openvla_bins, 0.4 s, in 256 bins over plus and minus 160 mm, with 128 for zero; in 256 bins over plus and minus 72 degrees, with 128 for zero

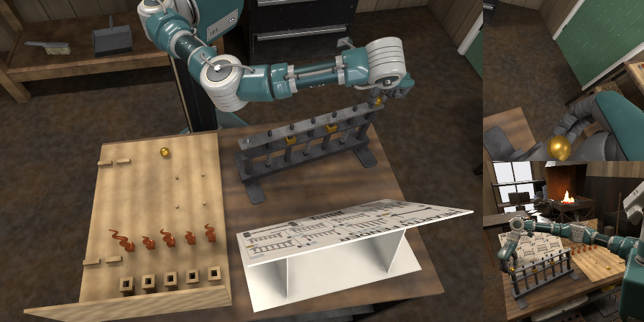R 344 -155 821, 3 53 85, 74 -59 34, 21, tips 15 28 124, 24 65 125, 6 64 126, -10 40 60, -21 40 54. Base. Camera 823, -4 -53 -85

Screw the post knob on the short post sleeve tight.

127 128 128 130 166 189 16 128 128 128 128 128 128 128 128 128 128 129 128 128 129 126 128 128 128
